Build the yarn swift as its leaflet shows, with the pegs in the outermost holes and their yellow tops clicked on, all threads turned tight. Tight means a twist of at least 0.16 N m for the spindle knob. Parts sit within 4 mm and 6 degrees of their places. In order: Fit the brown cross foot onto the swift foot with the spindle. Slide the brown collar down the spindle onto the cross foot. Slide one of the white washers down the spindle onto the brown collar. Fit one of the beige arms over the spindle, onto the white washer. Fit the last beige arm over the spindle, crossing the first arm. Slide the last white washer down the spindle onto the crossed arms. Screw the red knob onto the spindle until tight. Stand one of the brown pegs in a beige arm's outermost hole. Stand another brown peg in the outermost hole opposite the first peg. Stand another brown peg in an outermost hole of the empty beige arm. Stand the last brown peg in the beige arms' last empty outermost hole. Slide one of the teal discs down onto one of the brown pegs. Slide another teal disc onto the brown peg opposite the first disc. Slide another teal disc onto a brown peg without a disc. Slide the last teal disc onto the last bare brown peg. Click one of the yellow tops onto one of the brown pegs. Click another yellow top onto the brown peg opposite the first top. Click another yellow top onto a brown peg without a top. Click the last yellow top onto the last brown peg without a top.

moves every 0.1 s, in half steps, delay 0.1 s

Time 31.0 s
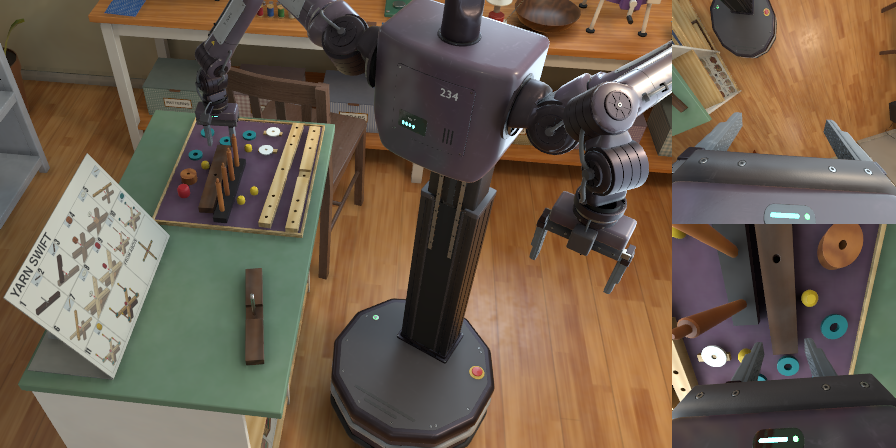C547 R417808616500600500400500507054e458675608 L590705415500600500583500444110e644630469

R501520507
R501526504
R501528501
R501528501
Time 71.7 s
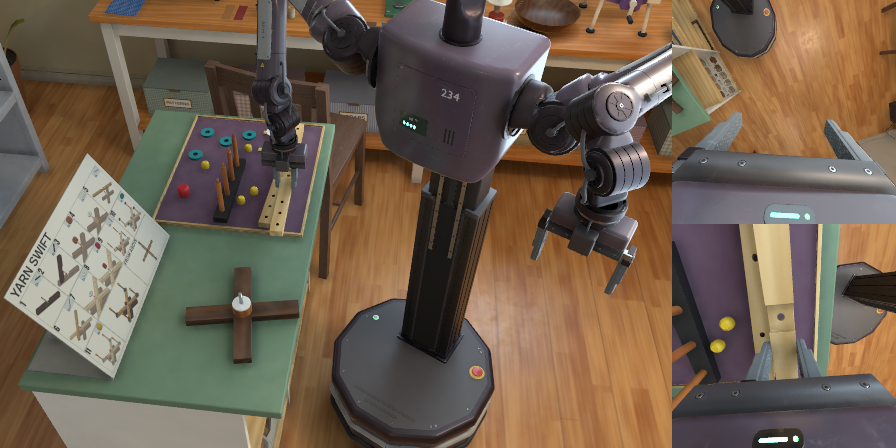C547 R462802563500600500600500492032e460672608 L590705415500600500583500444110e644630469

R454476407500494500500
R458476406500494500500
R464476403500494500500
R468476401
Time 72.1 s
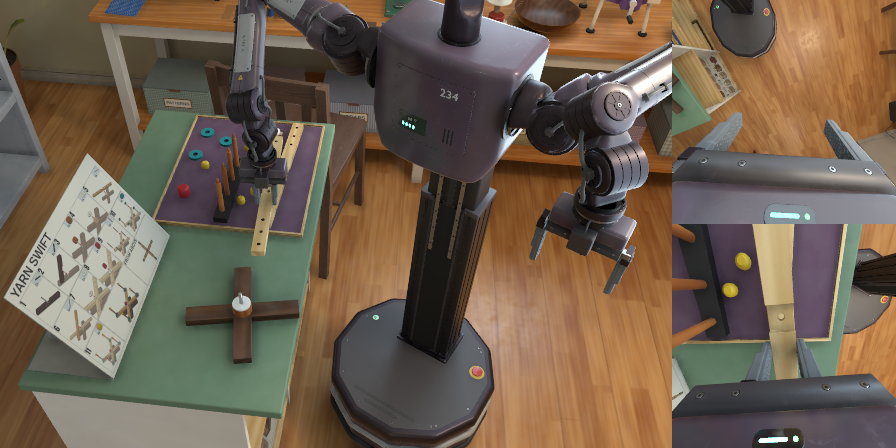C547 R452797542500600500600500496032e449681600 L590705415500600500583500444110e644630469

R472478400500496500500
R475482397499494501500
R479488396499494501500
R485492396500494500500e458540406
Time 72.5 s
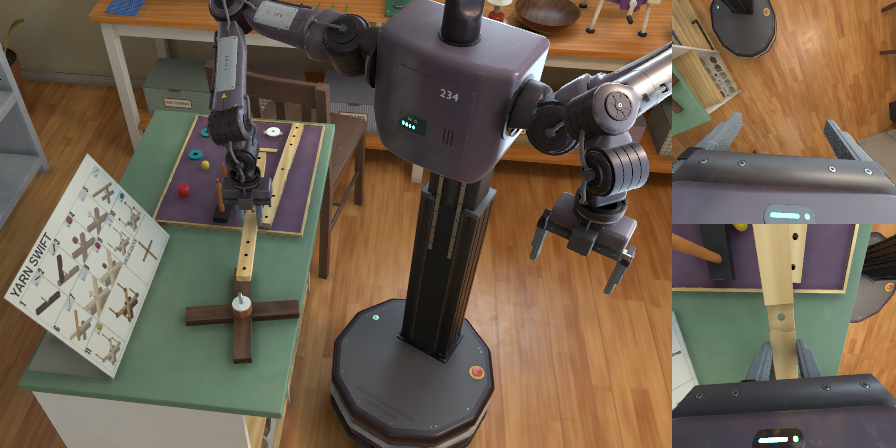C547 R445793519500600500600500500032e438692585 L590705415500600500583500444110e644630469

R490494395500494500500e463528397
R493496393500494503500
R499498395500494503500
R503496394500494500500
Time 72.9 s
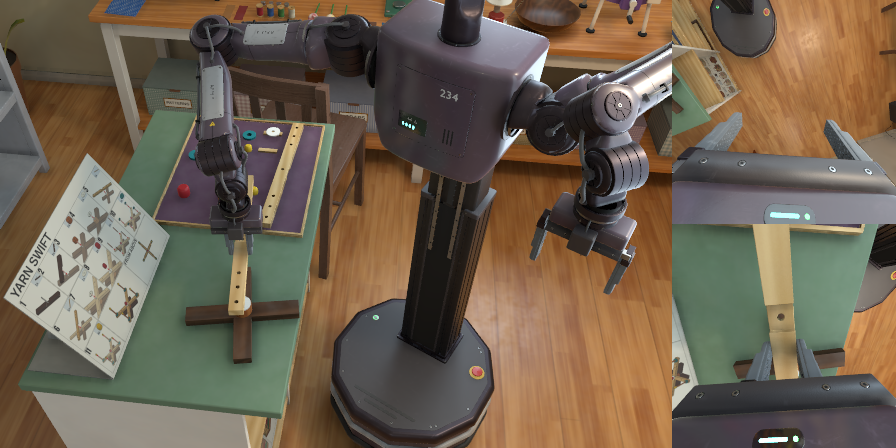C547 R443793495499600500600501504032e431698562 L590705415500600500583500444110e644631470

R506496397500494500500
R510496404499496501500
R512498419499496501500
R511502432e509498431
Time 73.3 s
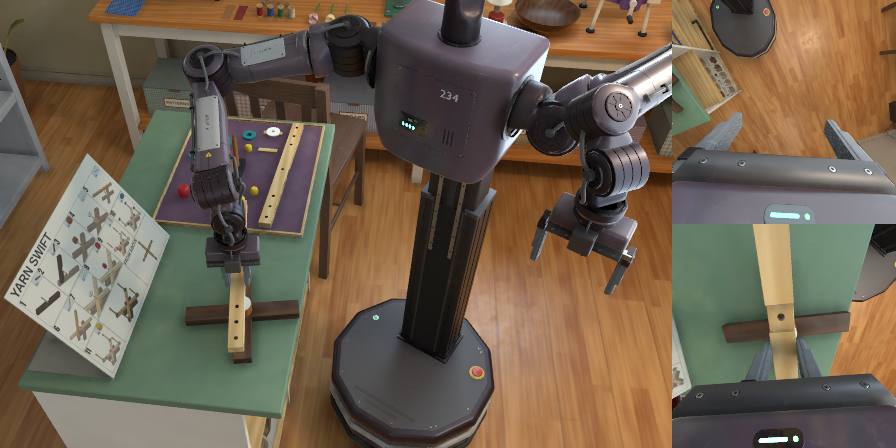C547 R445793473500600500600500508032e432702542 L590706415500600500583500444110e644631470

R508508452500498500500e508486443
R505510472500498500500
R503506489
R501502499
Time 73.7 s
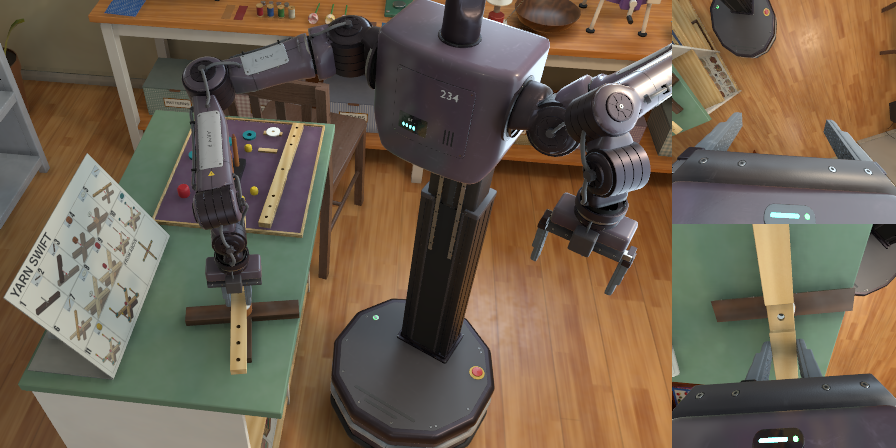C547 R446795465500600500600500509032e433701533 L590706415500600500583500444110e644631470

hold
hold
hold
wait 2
R500496503
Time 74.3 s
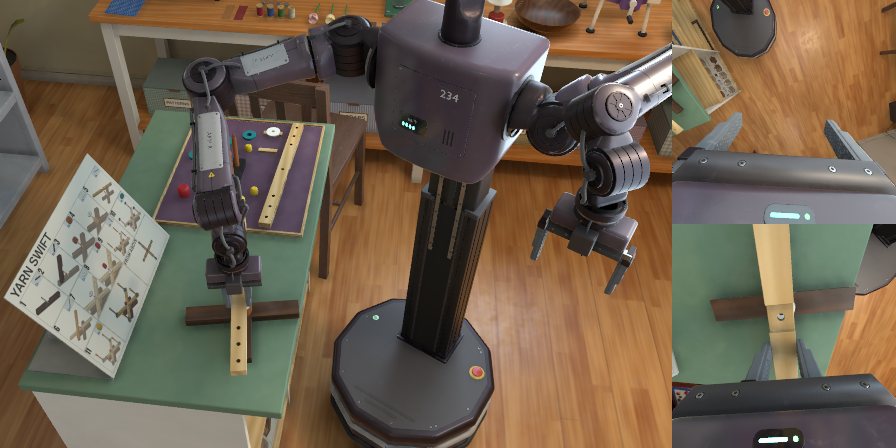C547 R445795465500600500600500509032e433701533 L590706415500600500583500444110e644631470

hold
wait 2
R501500504
R501504504500502500500
R501514504
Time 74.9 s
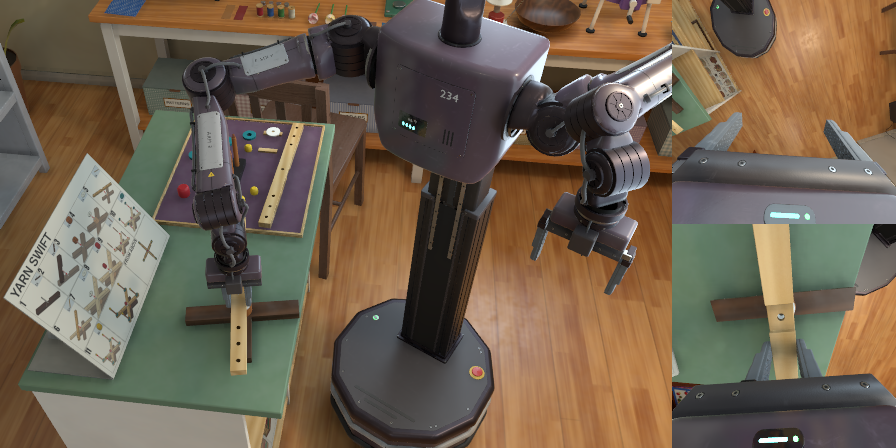C547 R446796466500600500600500509032e433701533 L590705415500600500583500444110e644631470

R501522501
R501536501
R500544503
R500534503
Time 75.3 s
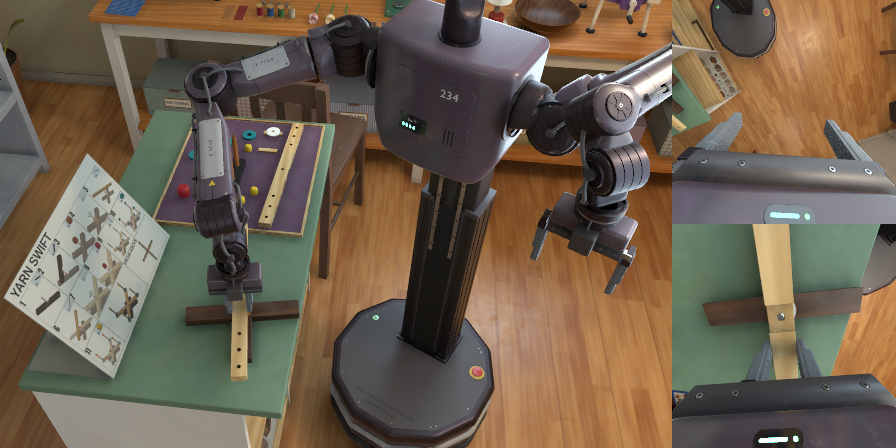C547 R446804466500600500600500509032e434704532 L590705415500600500583500444110e644631470

R501518501500500500512
R501506501
hold
hold
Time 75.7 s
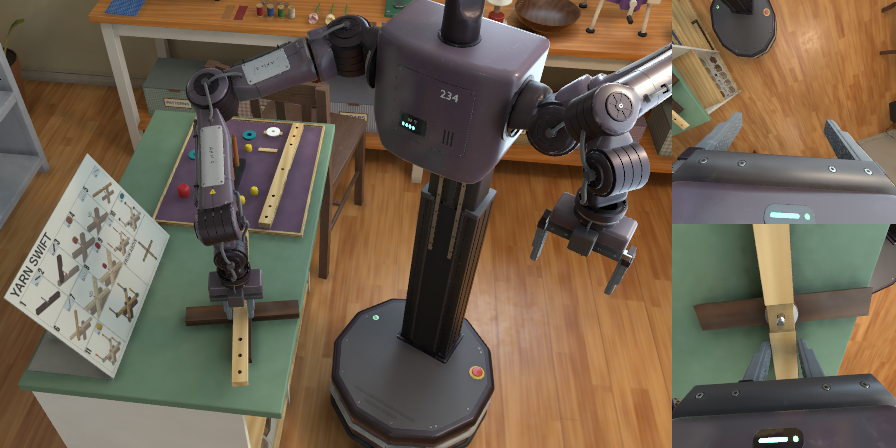C547 R445806466500600500600500509044e434706532 L590705415500600500583500444110e644631470

hold
hold
R501486501
R501472507
R502452527500502500500
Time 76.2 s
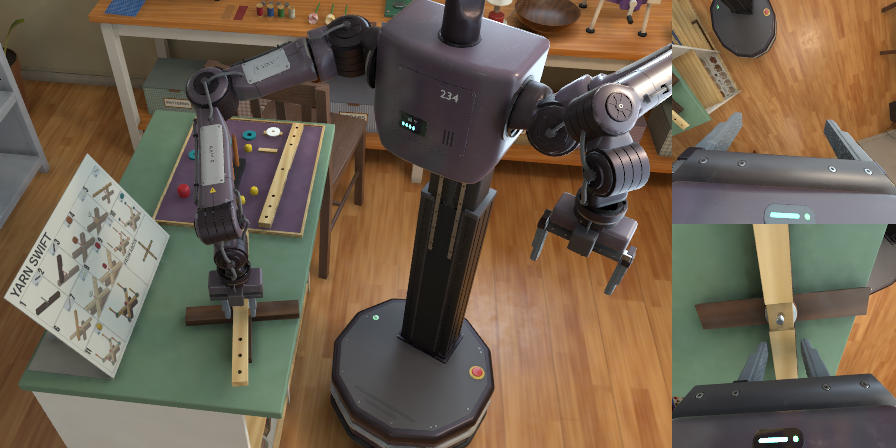C547 R446803466500600500600500509044e434704532 L590706415500600500583500444110e644631470

R505440552500504500503
R508458578500504500500e482474572
R510486599500506500500e488482584
R510502607500506500500e494486592
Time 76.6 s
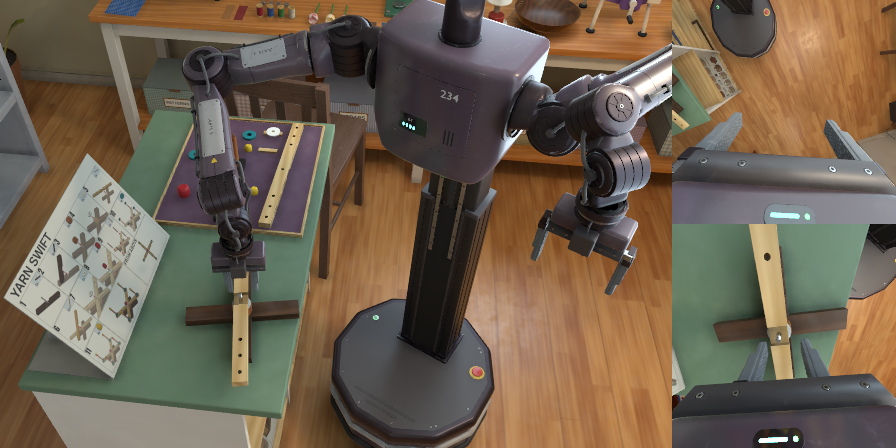C547 R447795479499600500600501506044e431700543 L590705415500600500583500444110e644631470

R511506609501506499500
R511508606501506499500
R511508606500506500500
R511508606500506500500
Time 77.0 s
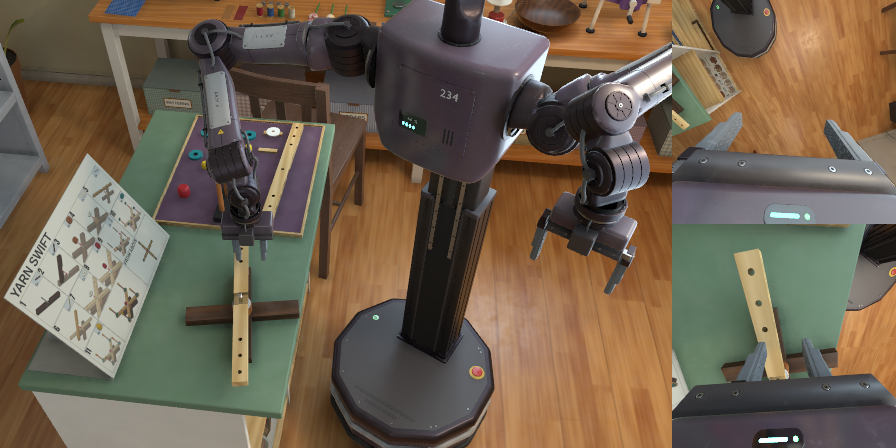C547 R449796502500600500600500501047e432697564 L590705415500600500583500444110e644631470

R511508606500506500500
R511508606500506500500
R511508606500506500500
R511510606500506500500
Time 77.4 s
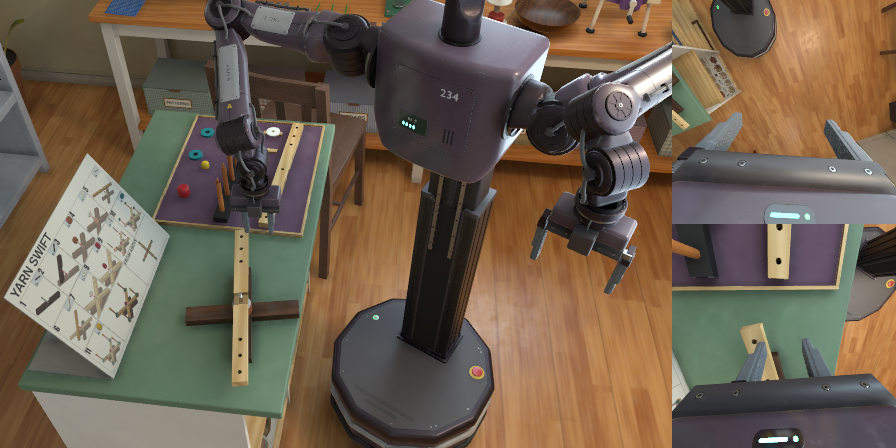C547 R452799529499600500600501496047e441689591 L590705415500600500583500444110e644630469

R513510605500508500500
R513510605500508500500e562458571
R513510605500506500500e564454563
R511512603499506499500e560454547
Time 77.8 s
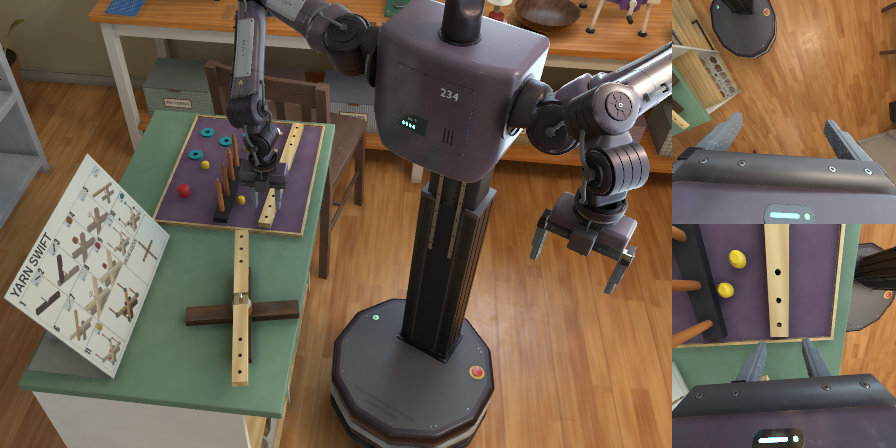C547 R455801549499600500600501491047e451682603 L590705415500600500583500444110e644630469

R511512606501506499500e556454538
R510512602500506500500
R511512597500506500500
R511510583500504500500
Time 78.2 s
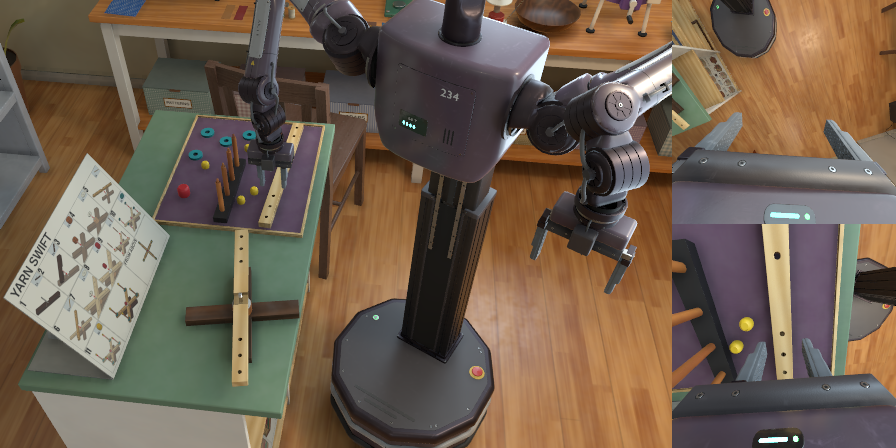C547 R457804572500600500599500486047e464672611 L590705415500600500583500444110e644630469

R508512566500504500500
R505516549e509498506
R505516532499502501500
R503510517
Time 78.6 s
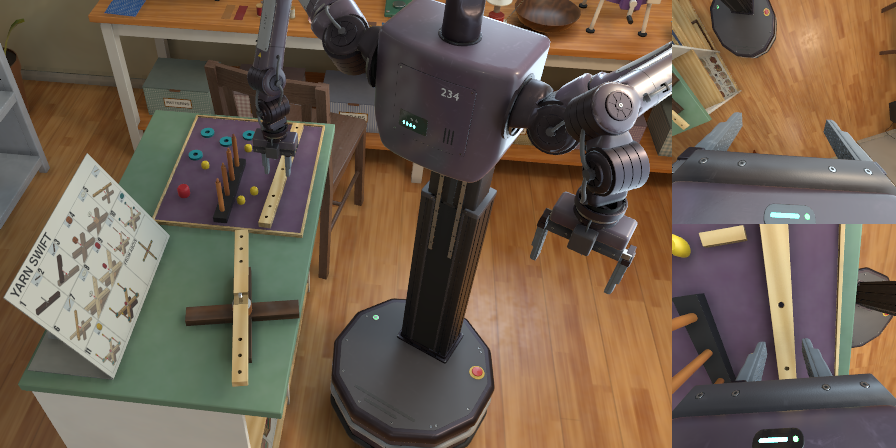C547 R459808586500600500599500484047e468668613 L590705415500600500583500444110e644630469

hold
hold
hold
hold
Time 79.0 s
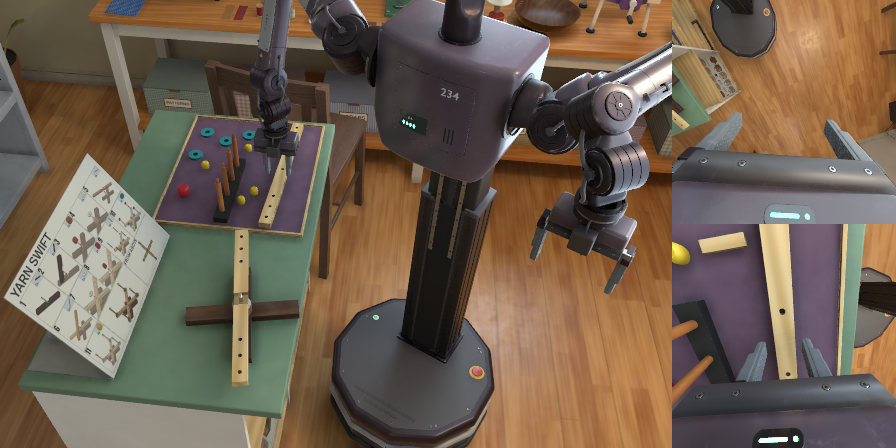C547 R459808586500600500599500483047e468668613 L590705415500600500583500444110e644630469

hold
R501500499
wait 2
R503498500
hold
R501500501
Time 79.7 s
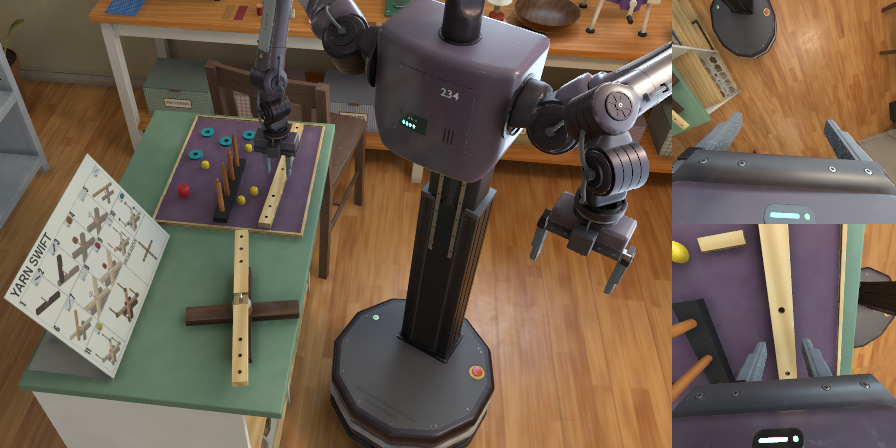C547 R459808586500600500599500483047e468668613 L590705415500600500583500444110e644630469

R503510503
R504520504
R501526504e470518485
R500530503e457518475
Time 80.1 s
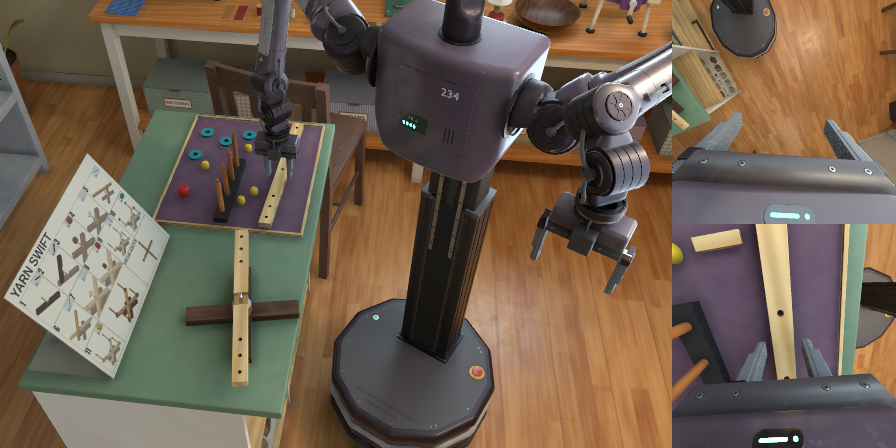C547 R459812587500600500599500483047e464671612 L590705415500600500583500444110e644630469

R501530501e460522475
R501524501e470520479
R503512500
R503502500
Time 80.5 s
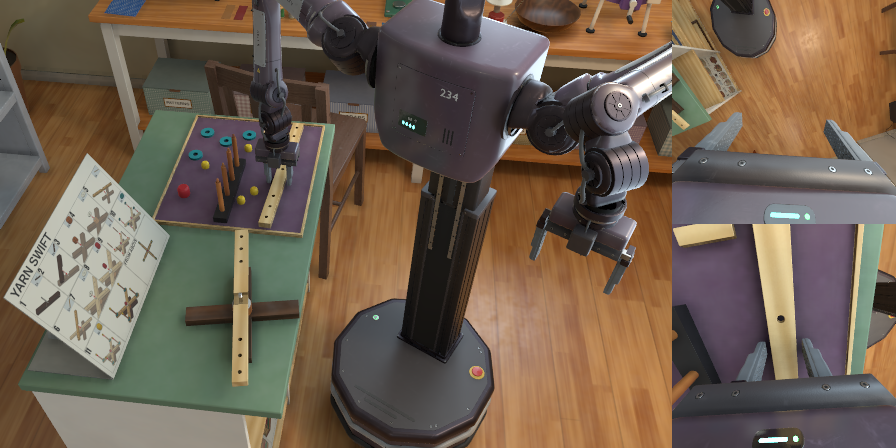C547 R459817587500600500599500483047e458674608 L590706415500600500583500444110e644630469

hold
R503500503500500500460
R501500501500500500460
R501498499500500500460
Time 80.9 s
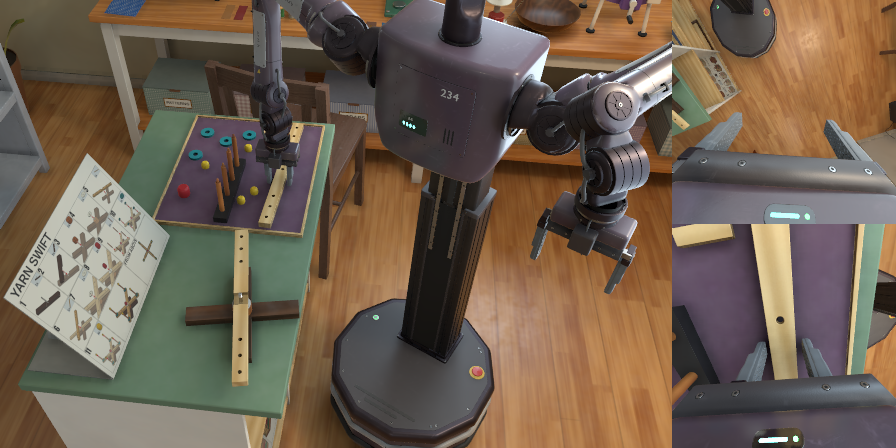C547 R459817587500600500599500483047e457675607 L590705415500600500583500444110e644631469

hold
hold
R503500503500500500468
hold
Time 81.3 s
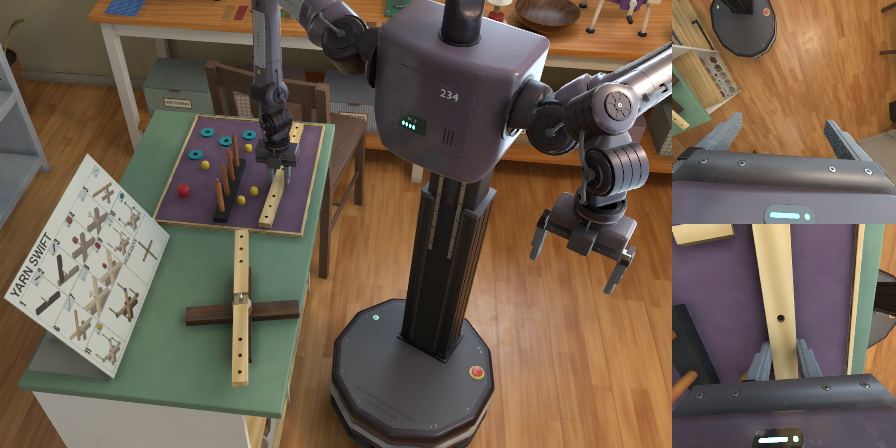C547 R459817586500600500599500483032e457675607 L590705415500600500583500444110e644631469

hold
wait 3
R501490501
R501476499500498500500e507478501
R501446479500490500500e518454504
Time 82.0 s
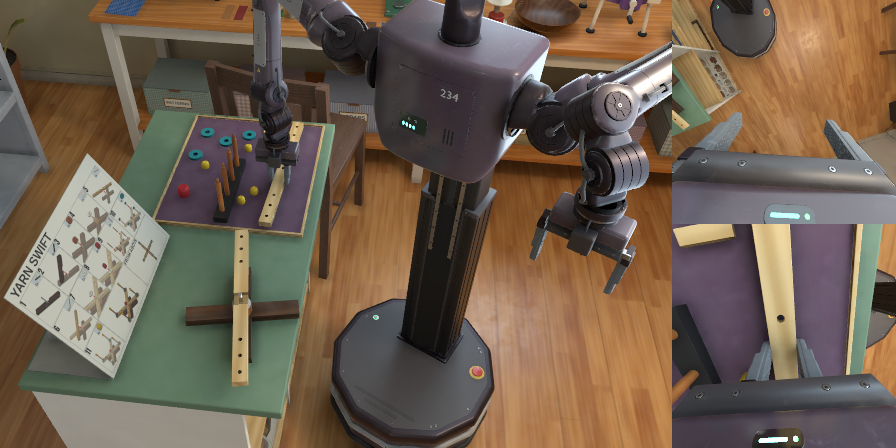C547 R459816587500600500599500484032e458674608 L590705415500600500583500444110e644631469

R501420456500480500500e537442511
R501416439501472501500e538450509
R502420429501466501500e530466504
R502424424500464500500
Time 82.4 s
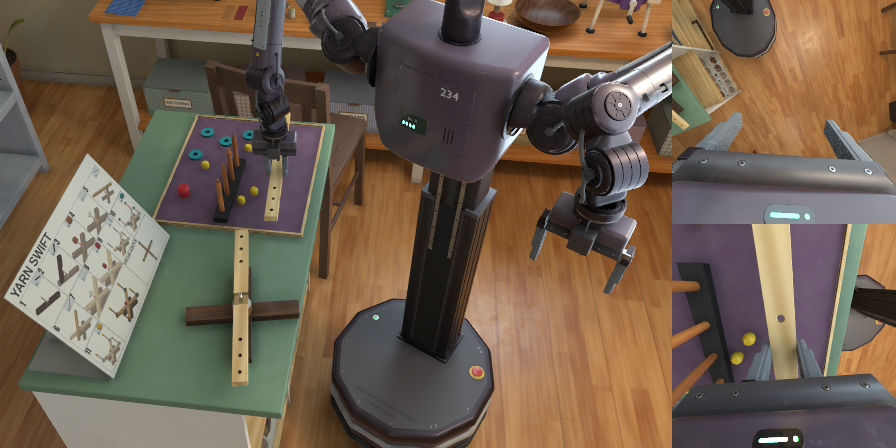C547 R459798574500600500600500504032e466662609 L590706415500600500583500444110e644631469

R501428422499462499500
R501438425499462499500
R499448426500464500500
R501462425500464500500e465536491
